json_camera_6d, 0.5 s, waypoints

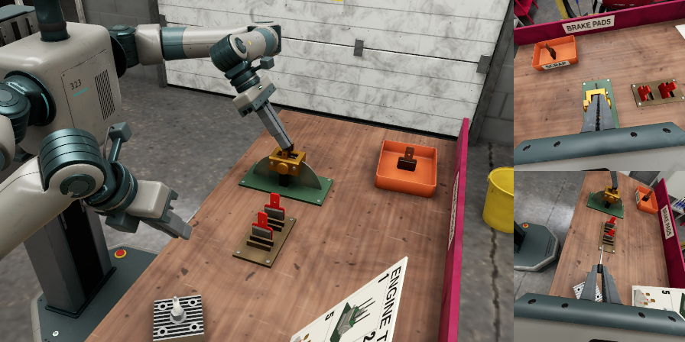R -134 103 758, 37 43 82, 90 5 -43, 11. L 71 -72 1105, 54 80 26, -39 52 -76, 3. Base. Camera 695, 0 -83 -56
{"right": {"position": [-0.134, 0.103, 0.758], "rotation": [0.224, -0.901, 0.373, 0.901, 0.045, -0.431], "gripper": 0.011}, "left": {"position": [0.071, -0.072, 1.105], "rotation": [0.745, -0.306, -0.593, -0.394, 0.516, -0.761], "gripper": 0.003}, "base": [0.000, 0.000, 0.000]}

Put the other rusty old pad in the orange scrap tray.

{"right": {"position": [-0.134, 0.103, 0.758], "rotation": [0.223, -0.900, 0.374, 0.900, 0.043, -0.433], "gripper": 0.000}, "left": {"position": [0.072, -0.105, 1.082], "rotation": [0.744, -0.305, -0.594, -0.394, 0.519, -0.759], "gripper": 0.000}, "base": [0.000, 0.000, 0.000]}
